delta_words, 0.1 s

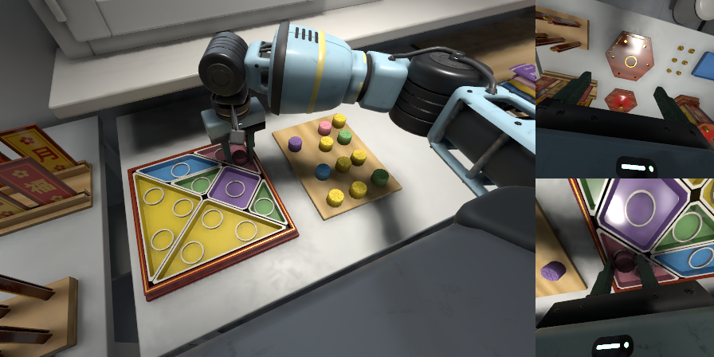R -63 413 358, 1 100 0, -91 0 -40, 40. L -618 148 -51, 0 100 0, -92 0 -39, 110. Base. Head -23 55. Camera 456, 0 82 57, 100 0 0

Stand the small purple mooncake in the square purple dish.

R right 5 up 12 away 2 tipaway 0 B500500500 E500500
